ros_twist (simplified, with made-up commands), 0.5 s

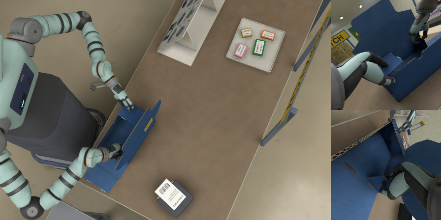R 490 -144 830, 30 -18 -94, 52 86 0, 0, tips 15 32 90, 16 43 90, 5 38 53. L 468 74 867, 25 -39 -88, -82 40 -41, 40, tips 13 -19 106, 17 -68 107, 4 -75 105. Base. Camera 838 -368 2422, -11 28 -95, 98 19 -6

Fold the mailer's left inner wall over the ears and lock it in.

right_twist: {linear: {x: 0.000, y: 0.000, z: 0.000}, angular: {x: 0.00, y: 0.00, z: 0.00}}
right_gripper: {position: 0.000}
right_thumb: {thumb_x: 0.000, thumb_y: 0.000, thumb_z: 0.000}
right_index: {index_x: 0.000, index_y: 0.000, index_z: 0.000}
right_middle: {middle_x: 0.000, middle_y: 0.000, middle_z: 0.000}
left_twist: {linear: {x: 0.007, y: -0.007, z: -0.013}, angular: {x: 0.29, y: 0.17, z: -0.06}}
left_gripper: {position: 0.051}
left_thumb: {thumb_x: -0.003, thumb_y: 0.050, thumb_z: 0.004}
left_index: {index_x: 0.001, index_y: -0.023, index_z: -0.001}
left_middle: {middle_x: 0.000, middle_y: -0.006, middle_z: 0.001}
cmd_vel: {linear: {x: 0.000, y: 0.000}, angular: {z: 0.000}}
